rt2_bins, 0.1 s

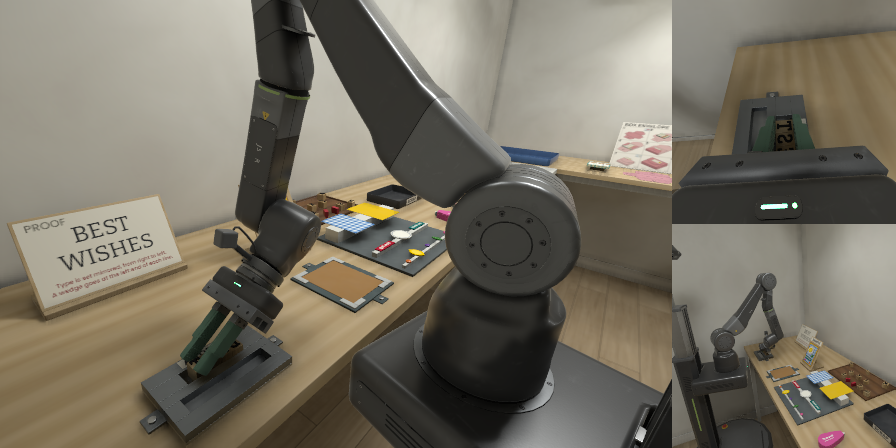R 311 272 35, -16 78 -61, 98 19 0, 24. Base. Camera -79 370 380, 71 -60 -37, -64 -77 4

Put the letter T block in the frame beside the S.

0 128 128 128 128 128 128 164 128 128 128
